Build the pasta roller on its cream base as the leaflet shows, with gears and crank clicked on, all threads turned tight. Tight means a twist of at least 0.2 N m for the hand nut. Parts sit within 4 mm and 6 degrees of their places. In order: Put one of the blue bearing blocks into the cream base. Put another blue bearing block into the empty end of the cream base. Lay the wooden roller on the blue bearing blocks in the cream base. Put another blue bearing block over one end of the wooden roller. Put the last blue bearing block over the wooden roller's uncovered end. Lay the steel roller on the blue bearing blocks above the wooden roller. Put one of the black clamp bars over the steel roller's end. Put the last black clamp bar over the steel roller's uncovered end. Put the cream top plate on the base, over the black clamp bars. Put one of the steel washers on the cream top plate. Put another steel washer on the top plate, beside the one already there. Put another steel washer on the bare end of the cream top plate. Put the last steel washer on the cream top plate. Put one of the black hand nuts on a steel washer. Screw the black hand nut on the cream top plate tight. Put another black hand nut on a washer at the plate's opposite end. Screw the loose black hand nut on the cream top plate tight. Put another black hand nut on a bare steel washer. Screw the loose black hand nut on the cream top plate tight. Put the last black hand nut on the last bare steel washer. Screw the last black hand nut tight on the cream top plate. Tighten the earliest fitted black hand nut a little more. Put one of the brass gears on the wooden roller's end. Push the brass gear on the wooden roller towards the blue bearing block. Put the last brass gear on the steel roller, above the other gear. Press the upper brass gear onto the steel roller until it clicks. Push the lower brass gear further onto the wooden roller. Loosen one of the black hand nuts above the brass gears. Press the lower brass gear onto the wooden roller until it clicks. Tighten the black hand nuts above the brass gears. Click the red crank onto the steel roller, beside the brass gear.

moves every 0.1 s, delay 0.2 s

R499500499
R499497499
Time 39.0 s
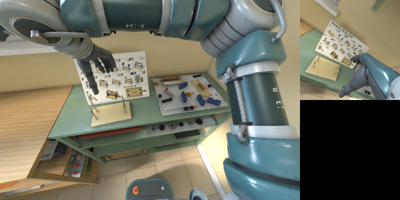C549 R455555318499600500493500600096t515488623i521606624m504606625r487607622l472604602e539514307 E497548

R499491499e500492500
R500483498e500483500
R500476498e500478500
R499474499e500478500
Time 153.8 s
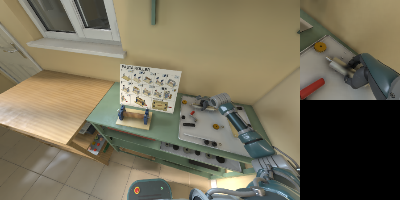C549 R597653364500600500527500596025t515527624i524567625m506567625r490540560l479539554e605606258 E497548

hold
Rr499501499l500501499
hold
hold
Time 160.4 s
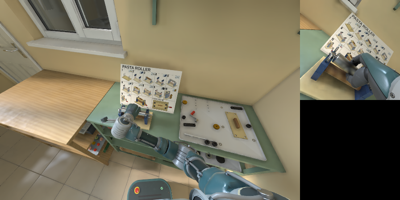C549 R472638341505593537518463591007t516538621i523560623m506560623r490543556l478542551e540631275 E497548

R500500499t502520492i498490497m499491496r500501500
R500500500t501509497i499496499m500497499
Rt500500499i500501500m500501500r500499500
Rt500499500i500501500m500502500r500499500
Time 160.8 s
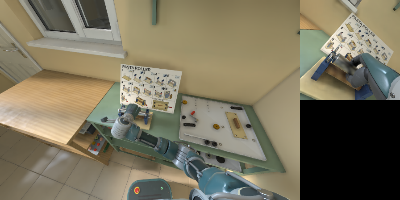C549 R472639341506593537518462591006t515537622i523558623m506558624r490543556l478542551e539632275 E497548

Ri500501500
R499498499
Rm500500499
Ri500500499
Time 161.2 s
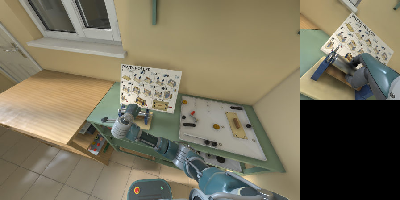C549 R472639341506593537518462591012t515532622i524560624m506560624r490542556l478542551e540631275 E497548

Rt501503498m500500499
Rt501502498i500503499m500503499
Ri500503500
hold
Rt501500500i500504501m500504500r500500501l500500501
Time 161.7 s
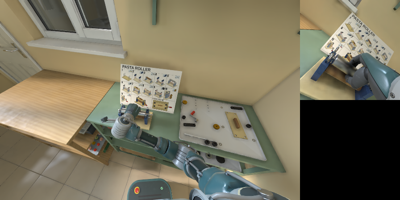C549 R471639341505593537518462591014t515532622i524561623m506562623r490542556l478542551e539631275 E497548

Rt501496501i500507502m500506501r500498503l500498504
Rt500494502i500509502m500507501r500499506l500499503
Rt500492502i500507501m500507501r500499504l501498505
Rt500493502i500503501m500503501l501500503
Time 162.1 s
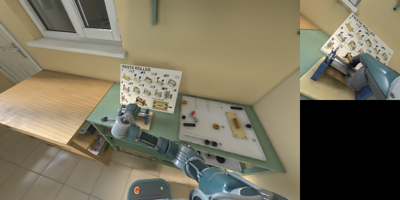C549 R471639341505593537518462591024t516529622i524567624m506568624r490542557l478541552e539631275 E497548

Rt500493501i500503500m500504501r500500502l500500503
Rl500500502
Ri500502500m500502500r500500502
Rr500500502
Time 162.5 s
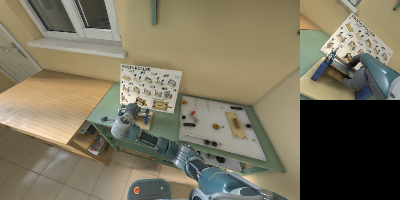C549 R471638341505593537518462591038t515520624i524574625m506574625r490541562l478540557e539631275 E497548

Rr500500502l501500501
Rr500500502
hold
Rl500499501
hold
R499497498
R499493496
